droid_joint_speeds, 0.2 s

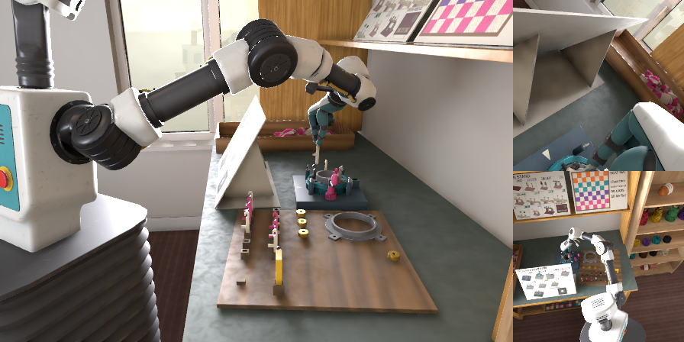R joints -37 135 63 10 62 86, 584 -398 190, 2 3 -100, 59 81 4, 0, tips 15 36 125, 17 51 125, 6 45 63, -11 43 56, -22 41 51. Torso joints 237. Base. Camera -401 -764 477, 81 47 -34, 50 -87 -2

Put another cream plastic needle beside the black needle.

[-0.26, 0.02, 0.11, 0.21, -0.30, -0.17, 1.00, 0.000, 0.000, 0.000, 0.000, 0.000, 0.000, 0.000, 0.000, 0.000, 0.000, 0.000, 0.000, 0.000, 0.000, 0.000, 0.000, 0.000, 0.000, 0.00]
